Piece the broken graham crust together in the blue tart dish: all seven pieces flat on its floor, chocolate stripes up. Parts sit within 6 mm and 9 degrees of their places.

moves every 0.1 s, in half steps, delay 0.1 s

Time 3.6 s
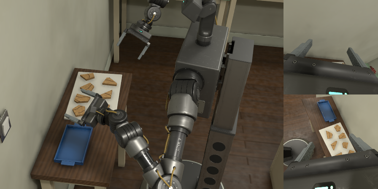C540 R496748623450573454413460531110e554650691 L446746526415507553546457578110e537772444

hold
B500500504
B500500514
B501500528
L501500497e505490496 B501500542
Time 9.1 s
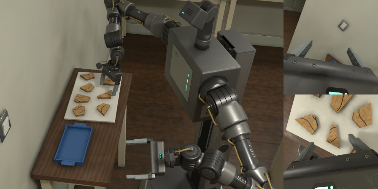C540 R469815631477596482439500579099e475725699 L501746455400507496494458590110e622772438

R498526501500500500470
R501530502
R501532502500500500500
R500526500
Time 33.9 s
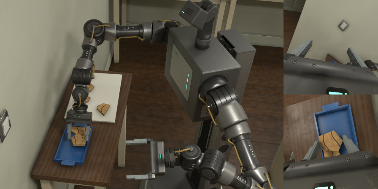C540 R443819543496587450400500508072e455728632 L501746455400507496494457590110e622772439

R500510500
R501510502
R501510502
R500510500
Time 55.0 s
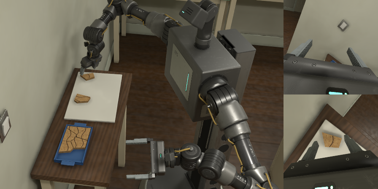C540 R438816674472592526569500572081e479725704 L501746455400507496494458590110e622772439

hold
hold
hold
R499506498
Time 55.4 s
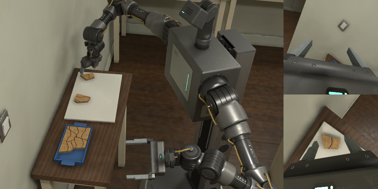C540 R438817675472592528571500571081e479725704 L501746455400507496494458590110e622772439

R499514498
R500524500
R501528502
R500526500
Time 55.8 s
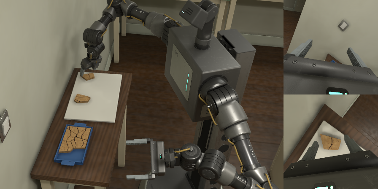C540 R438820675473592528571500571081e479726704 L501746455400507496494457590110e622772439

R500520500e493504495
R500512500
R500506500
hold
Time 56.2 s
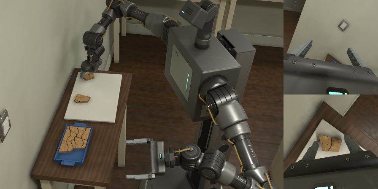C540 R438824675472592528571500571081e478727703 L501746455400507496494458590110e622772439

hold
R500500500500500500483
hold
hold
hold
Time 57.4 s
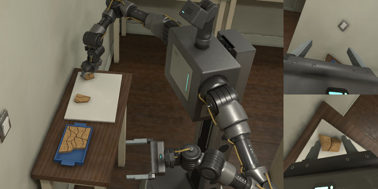C540 R438824675472592528571500571066e478728703 L501746455400507496494457590110e622772439

R499466470499486494500
R498464436501470488500
R497468406500454482500
R499480378500440478500e448478425
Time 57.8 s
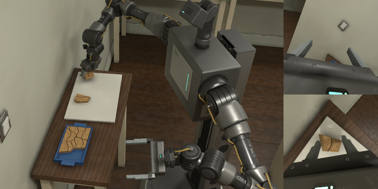C540 R438818669473593525563497577066e476725700 L501746455400507496494458590110e622772439

R498490363500432478500e447480413
R499498356498428479500e448484405
R502498357498428479500e455496411
R505498353496426482500e459494406
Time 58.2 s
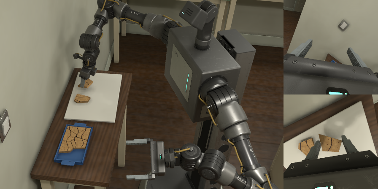C540 R437816644479597515523490597066e466721684 L501747455400507496493457590110e622772438

R507502359495426485500
R504500358494426487500
R503498354492426488500
R499500356491426491500
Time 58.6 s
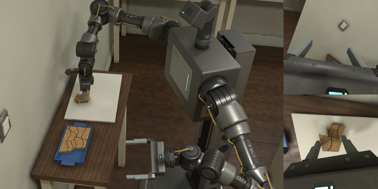C540 R438815615485599503471493595066e459720666 L501746455400507496494458590110e622772439

R495500356488426494500
R490500356488426497500e490500405
R487500358488426497500e495502398
R482498358487426500500e500504395
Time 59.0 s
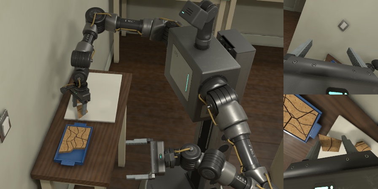C540 R437815586492599491428501569066e455721646 L501746455400507496493458590110e622772439

R479500357484426503500e508508392
R479500357483426506500
R479504357482426509500
R482506358481428511500
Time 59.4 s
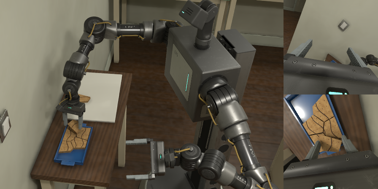C540 R434816557499598479403504524066e457722624 L501746455400507496493457590110e622772439

R483512364479432512500
R485512378482440513500
R488510401484450512500
R493506435489468510500
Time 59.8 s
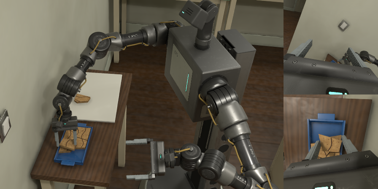C540 R431817530505595468403498477066e464728600 L501746455400507496493457590110e622772439

R495504467494482505500
R495500489
hold
hold
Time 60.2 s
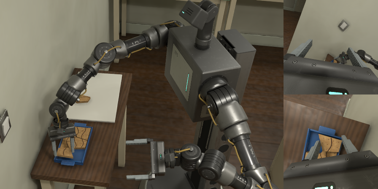C540 R430818521507593464408492461066e469733591 L501746455400507496494457590110e622772439

hold
hold
R499500503
hold
R499502503
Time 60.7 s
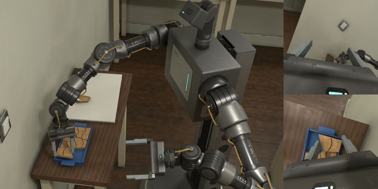C540 R430818521507593464408492462066e469733591 L501746455400507496494457590110e622772439

R500506500
R500510500
R500512500
R499510503
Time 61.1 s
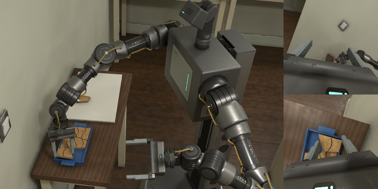C540 R430820521507593464408492462066e469734590 L501746455400507496494457590110e622772439

R501510502
R501510502
R500512500
R500512500
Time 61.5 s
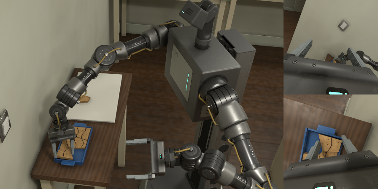C540 R430822521507593464408492462066e470735590 L501746455400507496494457590110e622772439

R500510500
R500506500
R500504500500500500509
hold
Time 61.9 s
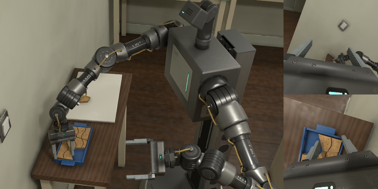C540 R430824521507593464408492462066e470737590 L501746455400507496494457590110e622772439

hold
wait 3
R500492500
R499484503498500501515
R500466513499504503500
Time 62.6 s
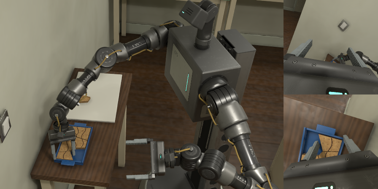C540 R430824521507593464408492462075e470737590 L501746455400507496494457590110e622772439

R501456530499506507500
R503450561500512513500e450436602
R506456590500516518500e447446630
R507468616502520521500
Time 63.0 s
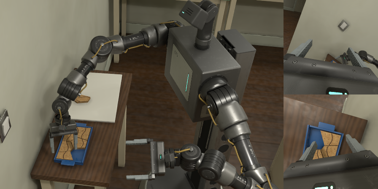C540 R430816526501593463407487466090e464728601 L501746455400507496494457590110e622772439

R510486631501524524500
R513498638502524523500
R513500636502524519500
R511500637504522513500
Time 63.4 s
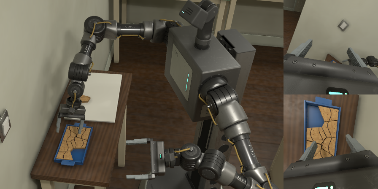C540 R432812551480592465406472481090e456720629 L501746455400507496494457590110e622772439

R511502637504522509500
R511502637504520500500
R511504637500520491500e517490614
R510506635498518483500
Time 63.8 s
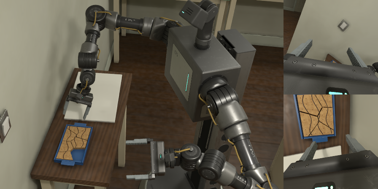C540 R434812578469590471406466494090e456718652 L501746455400507496494457590110e622772439

R511508637495516476500
R510514635491514471500
R508518632488514470500
R508518618486512471500
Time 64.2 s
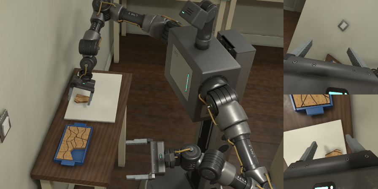C540 R436813605478593471402479506090e463719678 L501746455400507496494457590110e622772439

R508514594486508476500
R505510562487504482500
R502506532492502488500
hold
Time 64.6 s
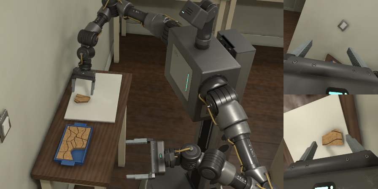C540 R437816624492592463401497514090e473723696 L501746455400507496494458590110e622772439

R499500503499500498500
R500500500
R500500500
hold
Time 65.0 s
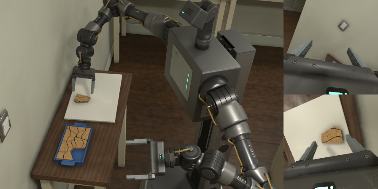C540 R437817626494592461401500514090e474724698 L501746455400507496494457590110e622772439

R500504500
R500510500e496498491
R500518500
R499524498
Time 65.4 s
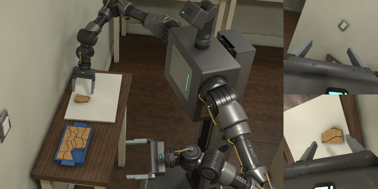C540 R437818626494592461401500514090e474724697 L501746455400507496494458590110e622772439

R500528500
R500524500
R501518502
R500510500
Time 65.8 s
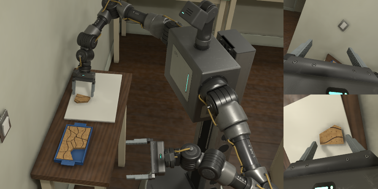C540 R437822626494592461401500514090e473726696 L501746455400507496494458590110e622772438

hold
hold
R500500500500500500484
hold
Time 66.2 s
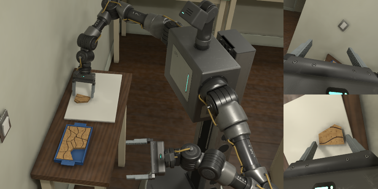C540 R437824626494592461401500514090e473727696 L501746455400507496494458590110e622772438

hold
hold
hold
R502500499500500500497
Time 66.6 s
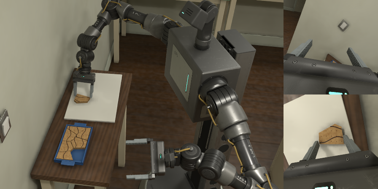C540 R437824626494592461401500514075e473727696 L501746455400507496494457590110e622772438

hold
hold
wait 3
R500500500500500500497
hold
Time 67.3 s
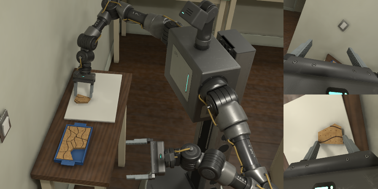C540 R437824626494592461401500514073e473727696 L501746455400507496494457590110e622772438

hold
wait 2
R500494500
R500486500500500500520
R500472500500502500500
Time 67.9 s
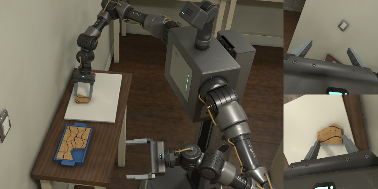C540 R437824626494592461401500514070e473727696 L501746455400507496494458590110e622772438

R502464499500504500500
R503468496500506500500
R505480496500508500500
R503490496502510499500
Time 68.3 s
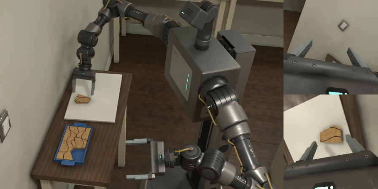C540 R438818626493592461401500516090e474724697 L501746455400507496494458590110e622772438

R503496496500510500500
R502500495500506500500
hold
hold
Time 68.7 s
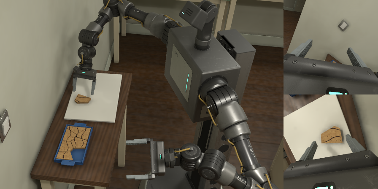C540 R438816625491592462403500522090e474724698 L501746455400507496494457590110e622772438

hold
R500508500
R501516502
R501524502
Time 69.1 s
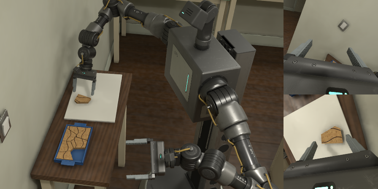C540 R438817624491592462403500522090e474724697 L501746455400507496494457590110e622772438

R498528501
R500528500
R500522500
R502514499
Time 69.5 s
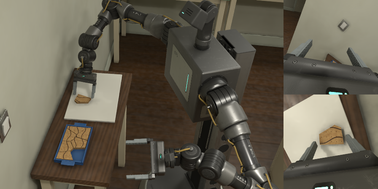C540 R438823625491592462403500522090e473727696 L501746455400507496494457590110e622772438

R500508500
hold
hold
hold
R500500500499500498484
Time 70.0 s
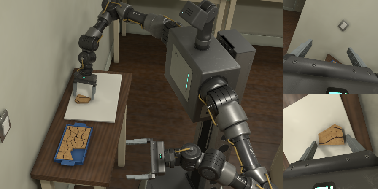C540 R438824625491592462403500522090e473728696 L501746455400507496494458590110e622772438

hold
hold
hold
hold
R500500500500500500497
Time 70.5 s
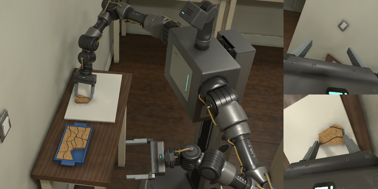C540 R438824625492592462403501522076e473728696 L501746455400507496494457590110e622772438

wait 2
R500494500
R501488497500502500500
R503476488500506500500
R504466471502512499500
R505464437505522497500e470476452
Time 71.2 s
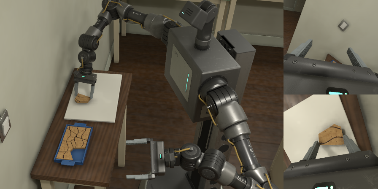C540 R438822624491592462403501524076e473727696 L501746455400507496494458590110e622772438

R507468403507534497500e451472417 Le500502504
R510480373507544497500e437478379
R514490360507550497500
R516500354505554497500
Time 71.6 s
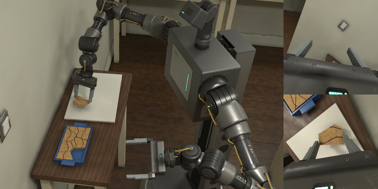C540 R439816607486594468410501544076e465722682 L501746455400507496494458590110e622772439

R514496351504556498500
R513500353502556499500
R513500353501556502500e490502309
R514502355502556504500e509506307
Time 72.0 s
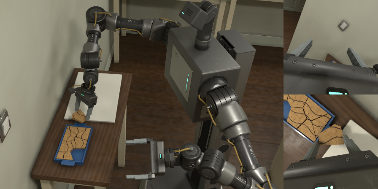C540 R442816578477595478432501574076e456722648 L501746455400507496493458590110e622772438

R513504353500554504500e527512309
R514510355498554505500
R513512358497554508500
R513512376495548509500
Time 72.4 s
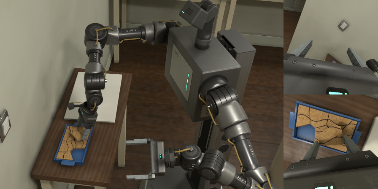C540 R445817549469594489464499593076e460725611 L501746455400507496493457590110e622772439

R512512401495538509500
R505508437496524506500
R500504469499512503500
R496500491499506503500
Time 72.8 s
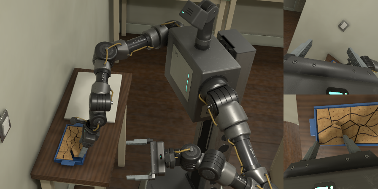C540 R448819528462592496490501600076e472731586 L501746455400507496493457590110e622772439

hold
hold
hold
R498502501
hold
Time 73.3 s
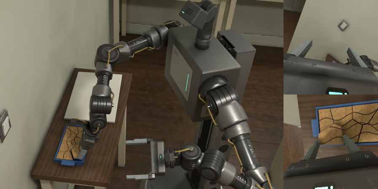C540 R447819526461592497493501600076e474731584 L501746455400507496494457590110e622772439

R498506501
R500508500
R500510500
R500510500
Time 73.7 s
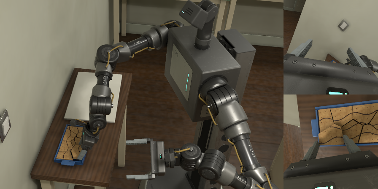C540 R447821526461592497493501600076e474732584 L501746455400507496494457590110e622772439

R500510500
R500512500
R500510500
hold
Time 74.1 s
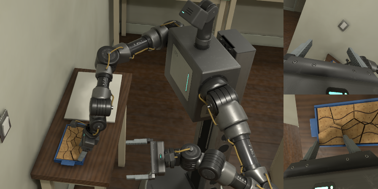C540 R447823526461592497493501600076e474734583 L501746455400507496494457590110e622772439

R500504500500500500509
hold
hold
hold
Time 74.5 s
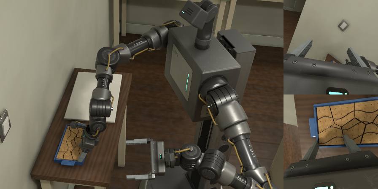C540 R447824526461592497493501600084e474734583 L501746455400507496494457590110e622772439

hold
hold
R501484502
R503462501500500500525
R509422500497494499500
